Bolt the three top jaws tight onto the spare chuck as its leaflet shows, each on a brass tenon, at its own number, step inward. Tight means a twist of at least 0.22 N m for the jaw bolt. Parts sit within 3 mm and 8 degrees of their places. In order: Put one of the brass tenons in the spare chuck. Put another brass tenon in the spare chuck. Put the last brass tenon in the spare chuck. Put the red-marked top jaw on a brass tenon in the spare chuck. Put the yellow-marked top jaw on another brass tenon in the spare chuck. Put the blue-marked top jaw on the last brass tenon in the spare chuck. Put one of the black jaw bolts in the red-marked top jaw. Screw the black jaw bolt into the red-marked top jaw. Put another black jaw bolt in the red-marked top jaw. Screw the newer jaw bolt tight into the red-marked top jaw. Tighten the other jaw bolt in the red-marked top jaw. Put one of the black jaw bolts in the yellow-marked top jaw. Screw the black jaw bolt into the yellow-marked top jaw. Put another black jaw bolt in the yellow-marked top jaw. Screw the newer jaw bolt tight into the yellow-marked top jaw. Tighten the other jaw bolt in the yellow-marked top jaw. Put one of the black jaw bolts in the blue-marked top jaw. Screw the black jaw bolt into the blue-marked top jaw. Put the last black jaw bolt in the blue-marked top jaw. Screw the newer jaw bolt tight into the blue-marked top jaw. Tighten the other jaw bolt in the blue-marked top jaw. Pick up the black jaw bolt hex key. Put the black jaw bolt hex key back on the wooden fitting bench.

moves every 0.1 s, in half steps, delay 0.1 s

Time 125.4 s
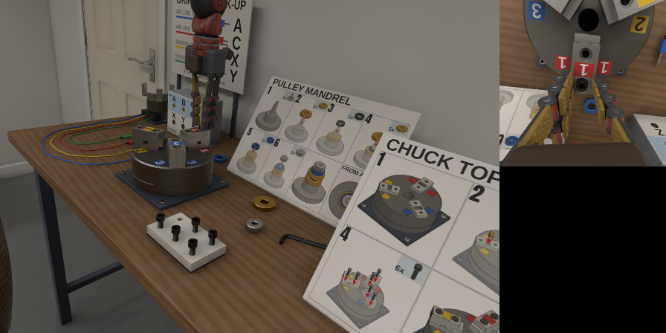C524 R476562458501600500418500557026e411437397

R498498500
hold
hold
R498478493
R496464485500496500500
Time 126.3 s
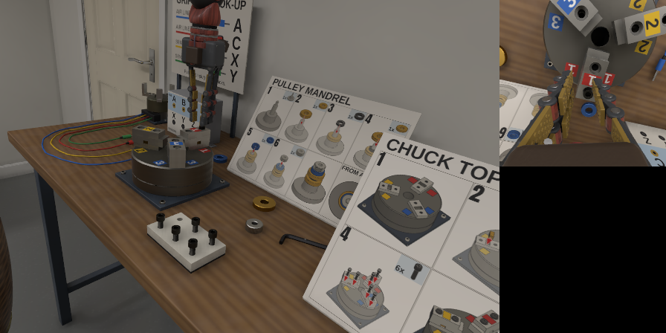C524 R475557447501600500406500533026e407430388

R489500419500404500500
R487502419500402500500
R485500418498400500500
R485498418498400500500
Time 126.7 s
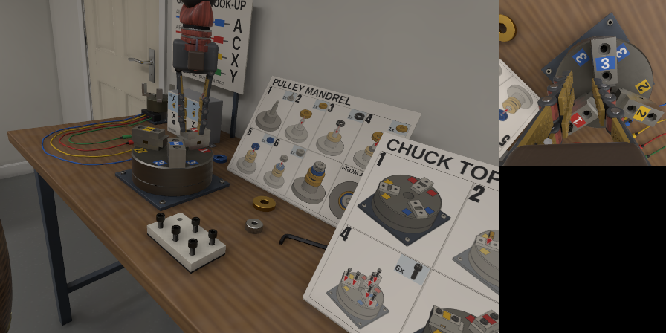C524 R473558431500600501404500471026e404427381

R485500416498402500500
R487500417498402500500
R487500419498402500500
R487502419498402501500
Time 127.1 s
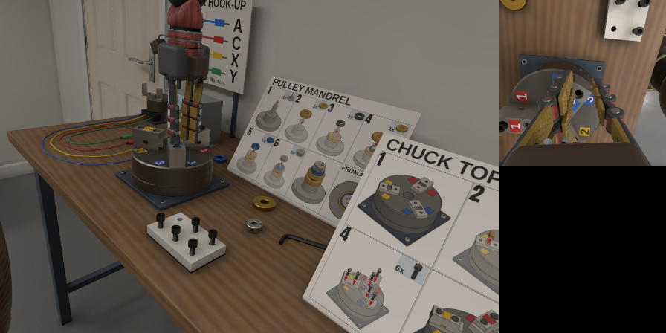C524 R471559413501600501449501414026e400423372

R487508419498400501500
R488514421500400500500
R487526427500404500500
R489536436498410500500
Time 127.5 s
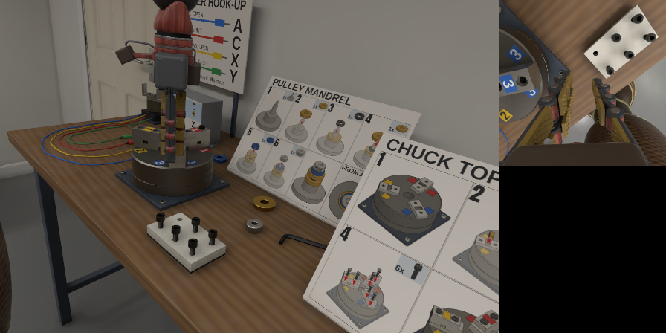C524 R468562394500600501529501404026e397422363

R489548450498434500500
R492554465498460500500
R493548480498482500500
R496532493
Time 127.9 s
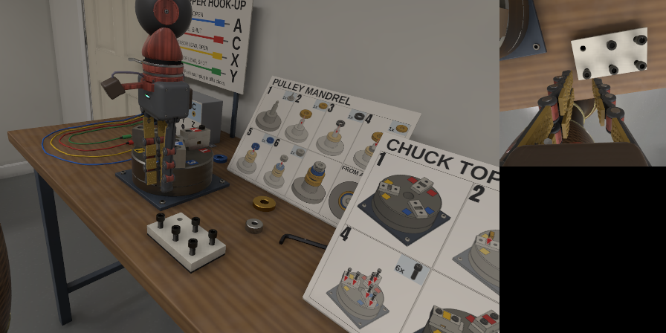C524 R467571385500600501565501424026e402424363

R497514497
hold
hold
hold
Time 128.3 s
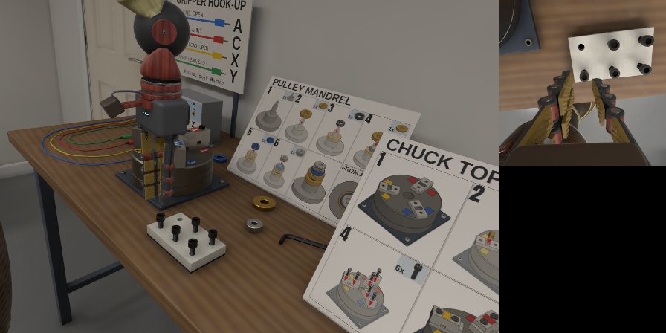C524 R467576384500600500567500426026e404426363

R500508498
R503522497
R501532496
R499534496
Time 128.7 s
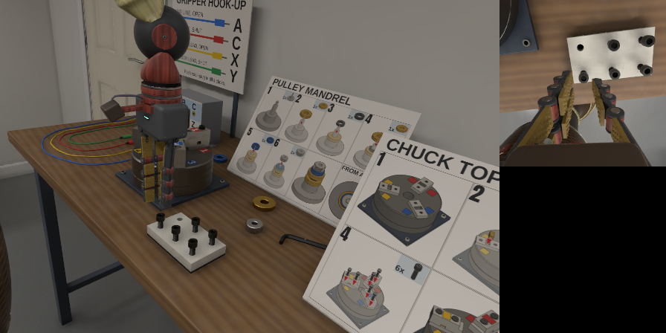C524 R468580384500600500567500425026e408428364

R497526497
R496514499500500498474
R498506500
hold
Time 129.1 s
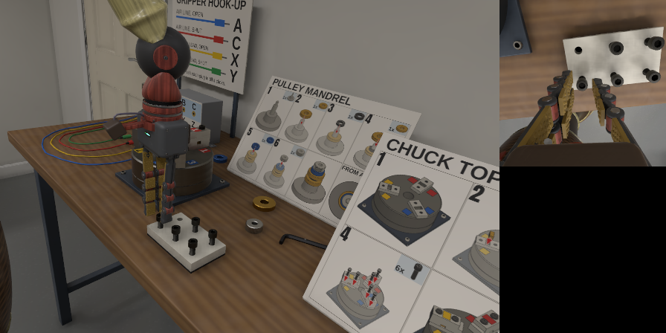C524 R468585383500600500567500425026e410430365

R499500498
hold
hold
hold
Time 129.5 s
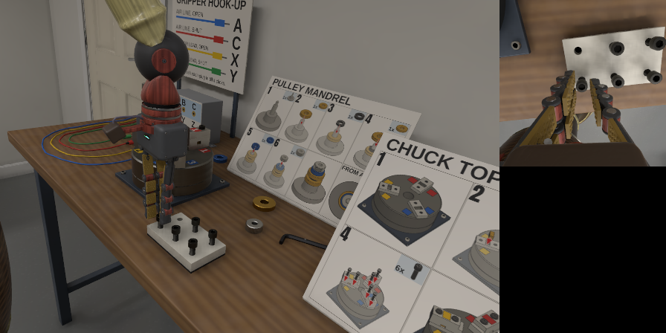C524 R468586383500600500567500425016e411431365

hold
hold
R496476499
R498452501
